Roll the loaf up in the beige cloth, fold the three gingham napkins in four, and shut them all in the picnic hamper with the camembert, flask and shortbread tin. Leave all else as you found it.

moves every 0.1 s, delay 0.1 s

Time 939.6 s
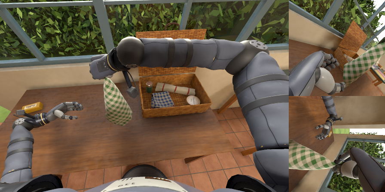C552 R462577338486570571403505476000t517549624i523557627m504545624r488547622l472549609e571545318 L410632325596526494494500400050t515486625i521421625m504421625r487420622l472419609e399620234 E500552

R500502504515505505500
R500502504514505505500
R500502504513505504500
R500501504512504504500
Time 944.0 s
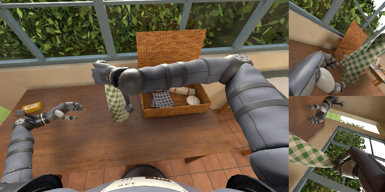C552 R462578342490542590401500488000t517549624i523558627m504545624r488547622l472549609e569555318 L410632325596526494494500400050t515486625i521421625m504421625r487420622l472419609e399620234 E500552

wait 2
R500500499500499500500 Lt500495500i500504500m500505500r500504500l500503500
R500500499500498500500 Lt500494500i500505500r500505500l500504500
R501500498500495500500 L501499501t500494500i500505500m500505500r500505500l500504500
R502500497500491500500 L502498501500501499500t500498500i500501500m500501500r500504500l500504500
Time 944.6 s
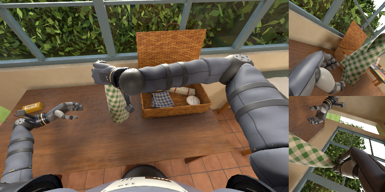C552 R462578342488542590401500487000t517549624i523558627m504545624r488547622l472549609e570555318 L410632325596526494494500400043t515482625i521424626m504424625r487424622l472421609e399620234 E500552

R503499496500489501500 L503497501t500492498i500504499m500503499l500503500
R503499496500488501500 L503497501t500497500i500502500m500501500
R502500496500487500500 L503497501t500492498i500505499m500503499
R502500496500487500500 L503498501500501499500t500501500i500500501m500501500
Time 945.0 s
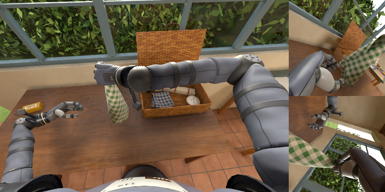C552 R462578340475542587404499472000t517549624i523557627m504545625r488547622l472549609e576554317 L411631325597525493493500400033t515476624i521428625m504427625r488427622l472425609e399620235 E500552

R502500497500488500500 L503498501t500503500i500499500
R501500497500488500500 L503498501500501499500t500505501
R501500497500487500500 L503497501
R502500497500487500500 L503497501500501499500
